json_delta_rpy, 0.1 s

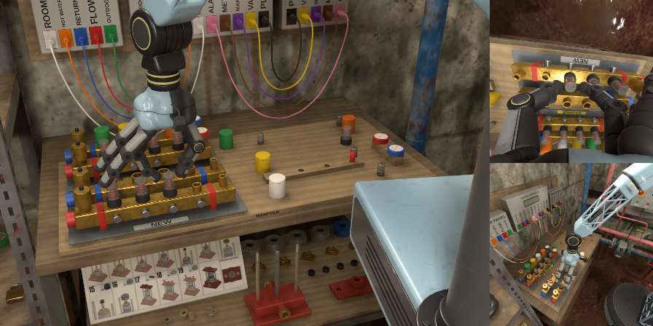R 591 478 122, 0 5 -100, -28 96 5, 28, tips 0 -27 176, 30 125 156, 0 24 178, -30 125 156. Camera -328 396 630, 88 -7 -48, -9 -100 -2

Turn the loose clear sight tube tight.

{"arm": {"position": {"x": 0.4, "y": 0.0, "z": -1.6}, "rotation": {"roll": -0.1, "pitch": 0.2, "yaw": 11.3}}}
